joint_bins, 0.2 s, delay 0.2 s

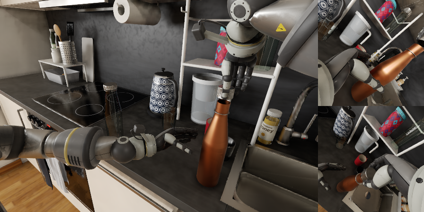R joints 103 28 -69 107 -114 97 -117, 564 -25 302, 0 0 -100, 99 16 0, 30, tips 13 17 105, 19 60 106, 3 59 106, -11 50 102, -23 52 92. L joints 43 51 -62 118 141 21 2, 550 37 136, 25 -97 0, -97 -25 0, 81, tips 12 11 103, 18 -89 104, 3 -89 106, -11 -90 102, -23 -85 87. Torso joints 265. Camera 163 -94 433, 76 50 -43, 56 -83 3

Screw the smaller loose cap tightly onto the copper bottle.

128 128 128 128 128 128 128 46 128 128 128 128 128 128 128 127 127 128 128 128 128 128 128 134 121 122 125 132 133 123 255 128 128 128 128 128 128 128 128 128 128 128 128 128 128 128 128
